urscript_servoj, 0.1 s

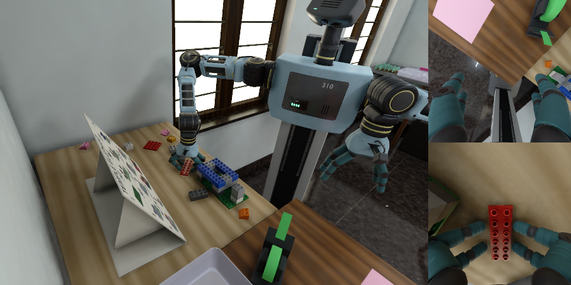R joints 80 89 -109 120 -106 65 -73, 341 -381 -5, 0 0 -100, 30 -95 0, 37, tips 19 -27 111, 19 26 111, -19 26 111, -19 -27 111. L joints 100 45 -82 108 -78 102 -14, 431 150 252, -1 0 -100, 19 -98 0, 112, tips 19 66 131, 19 -66 131, -19 -66 131, -19 66 131. Torso joints 616. Base. Camera 1022 13 624, -78 -33 -53, -43 90 8
servoj([1.3912, 1.5591, -1.8949, 2.0946, -1.8468, 1.1430, -1.2761]) # right
rq_move(171) # right
set_thumb([0.019, -0.027, 0.111]) # right
set_index([0.019, 0.026, 0.111]) # right
set_middle([-0.019, 0.026, 0.111]) # right
set_ring([-0.019, -0.027, 0.111]) # right
servoj([1.7461, 0.7776, -1.4350, 1.8882, -1.3649, 1.7774, -0.2384]) # left
rq_move(0) # left
set_thumb([0.019, 0.066, 0.131]) # left
set_index([0.019, -0.066, 0.131]) # left
set_middle([-0.019, -0.066, 0.131]) # left
set_ring([-0.019, 0.066, 0.131]) # left
set_torso([0.616])
set_base([0.000, 0.000, 0.0000])

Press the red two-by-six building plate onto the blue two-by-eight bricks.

servoj([1.3900, 1.5590, -1.8961, 2.0942, -1.8495, 1.1409, -1.2750]) # right
rq_move(211) # right
set_thumb([0.019, -0.017, 0.109]) # right
set_index([0.019, 0.017, 0.109]) # right
set_middle([-0.019, 0.017, 0.109]) # right
set_ring([-0.019, -0.017, 0.109]) # right
servoj([1.7462, 0.7767, -1.4350, 1.8872, -1.3646, 1.7776, -0.2385]) # left
